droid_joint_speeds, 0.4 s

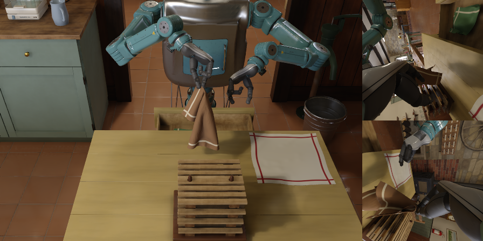R joints 93 23 -51 92 67 -72 -45, 634 -44 1110, 71 -1 -70, 1 100 0, 0, tips 14 39 125, 16 52 126, 6 45 62. L joints 69 48 -55 127 48 -54 -35, 549 107 986, 82 0 -57, 1 100 0, 25, tips 15 -19 124, 15 -75 125, 7 -43 74. Torso joints 228. Base. Camera 1661 -116 1779, -78 0 -62, 0 100 0

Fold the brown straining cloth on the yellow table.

[0.00, 0.00, 0.00, 0.00, 0.00, 0.00, 0.00, 1.00, 0.000, 0.000, 0.000, 0.000, 0.000, 0.000, 0.000, 0.000, 0.000, 0.00, 0.00, 0.00, 0.00, 0.00, 0.00, 0.00, 0.74, 0.000, 0.000, 0.000, 0.000, 0.000, 0.000, 0.000, 0.000, 0.000, 0.000, 0.000, 0.000, 0.000]
